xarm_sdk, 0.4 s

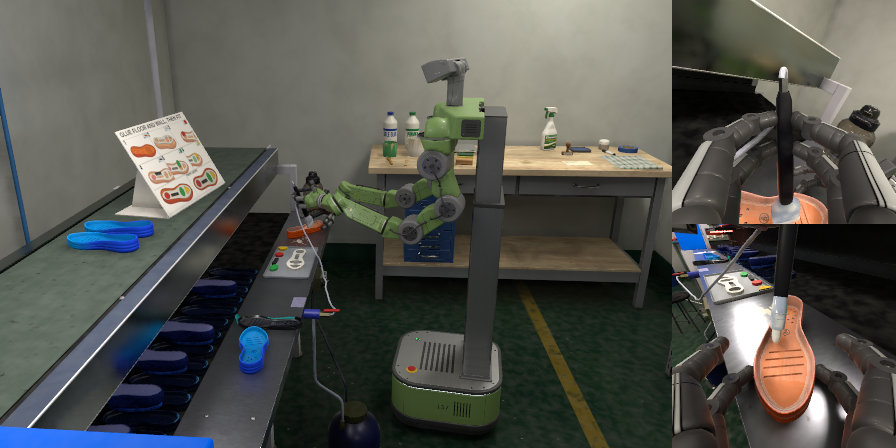R 612 -77 31, 36 87 -35, 92 -39 0, 111, tips 18 -65 146, 18 62 147, -18 40 146, -18 -40 147. L 655 4 173, 81 -58 -8, -54 -79 30, 9, tips 19 12 145, 18 -13 145, -18 -12 145, -18 15 146. Base. Camera -48 2258 869, 22 -92 -33, -97 -23 -1
right.set_servo_cartesian([611.5, -76.8, 30.9, 180.0, -69.7, 67.3])
right.set_gripper_position(747)
right.move_thumb(18.4, -64.6, 146.3)
right.move_index(18.4, 62.2, 146.7)
right.move_middle(-18.4, 40.5, 146.4)
right.move_ring(-18.4, -40.1, 146.7)
left.set_servo_cartesian([654.6, 4.4, 172.7, 104.9, -71.7, 40.1])
left.set_gripper_position(62)
left.move_thumb(18.7, 12.4, 145.4)
left.move_index(18.4, -12.7, 145.2)
left.move_middle(-18.4, -12.3, 145.5)
left.move_ring(-18.4, 15.0, 145.8)
base.move(0.0, 0.0, 0.0)

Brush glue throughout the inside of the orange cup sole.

right.set_servo_cartesian([611.6, -76.7, 31.0, 179.9, -69.7, 67.4])
right.set_gripper_position(744)
right.move_thumb(18.4, -64.2, 146.4)
right.move_index(18.4, 61.5, 146.6)
right.move_middle(-18.4, 32.9, 145.7)
right.move_ring(-18.4, -32.1, 145.9)
left.set_servo_cartesian([667.3, 24.9, 173.1, 107.3, -72.9, 37.9])
left.set_gripper_position(0)
left.move_thumb(18.4, -10.0, 133.3)
left.move_index(18.4, 21.4, 125.1)
left.move_middle(-18.4, 18.8, 126.9)
left.move_ring(-18.4, -18.7, 126.8)
base.move(0.0, 0.1, 0.0)
